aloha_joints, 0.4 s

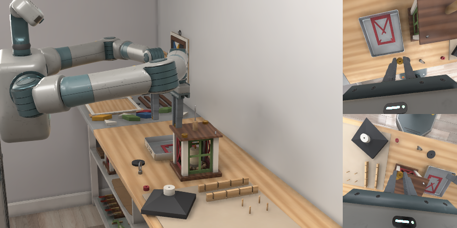R joints 102 23 -97 95 -79 87 63, 612 -72 239, -1 0 -100, -13 99 0, 22. L joints 91 36 -87 108 92 -93 71, 576 153 200, 0 0 -100, -2 -100 0, 23. Torso joints 740. Base. Camera 89 -1940 918, 25 92 -31, 97 -26 -1
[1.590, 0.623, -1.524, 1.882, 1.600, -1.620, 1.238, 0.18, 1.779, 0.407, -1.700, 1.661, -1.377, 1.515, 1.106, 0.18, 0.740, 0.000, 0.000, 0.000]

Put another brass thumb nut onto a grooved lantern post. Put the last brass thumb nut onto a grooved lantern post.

[1.659, 0.425, -1.528, 1.651, 1.651, -1.640, 1.525, 0.00, 1.743, 0.264, -1.688, 1.183, -1.392, 1.572, 0.464, 0.00, 0.735, 0.000, 0.000, 0.000]
